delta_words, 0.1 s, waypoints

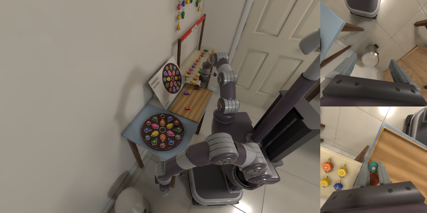R 354 977 1079, 0 100 1, 10 1 -100, 27. L -16 896 211, 0 100 0, 2 0 -100, 94. Base. Camera 1030, -4 76 65, 100 5 0

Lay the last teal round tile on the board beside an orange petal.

R left 42 up 21 near 35 tipnear 1 ccw 1 close 27 L left 1 near 1 tipaway 0 B500500501
